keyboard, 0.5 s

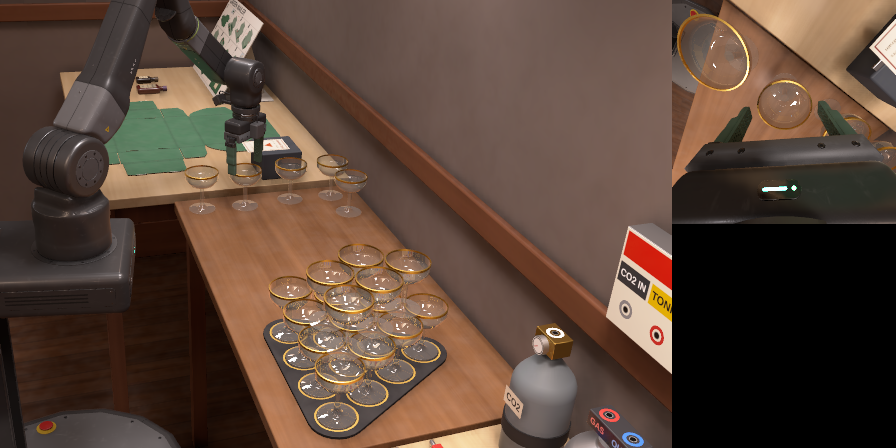R -179 789 1859, 0 100 -1, 51 1 86, 96. Base. Camera 908, 3 45 89, 100 -6 0

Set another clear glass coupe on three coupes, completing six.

> d1 f19 s1 e1 x19
